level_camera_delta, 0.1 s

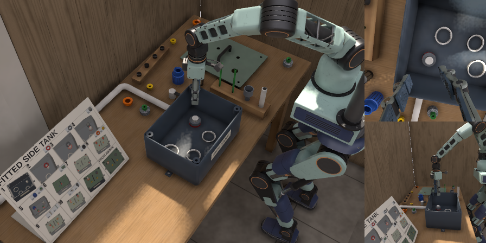R 44 1153 1072, 0 100 0, -12 0 -99, 59. Base. Camera 1324, -1 78 63, 100 1 0

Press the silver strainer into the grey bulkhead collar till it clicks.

R503476527500484500500 B500500500
